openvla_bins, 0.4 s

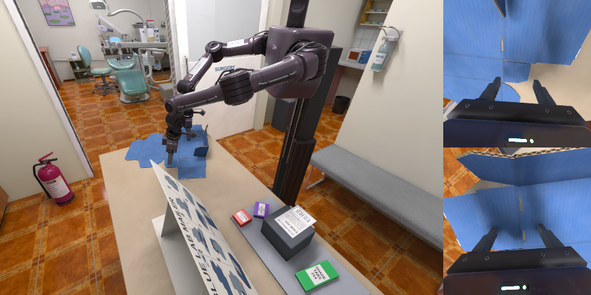R -197 -79 1199, -4 82 57, 10 57 -82, 90. L -247 44 960, -26 77 58, 12 62 -77, 70. Base. Camera 635, 2 -82 -57

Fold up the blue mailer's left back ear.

128 128 128 128 128 128 209 129 129 129 128 128 128 161 128 128 128
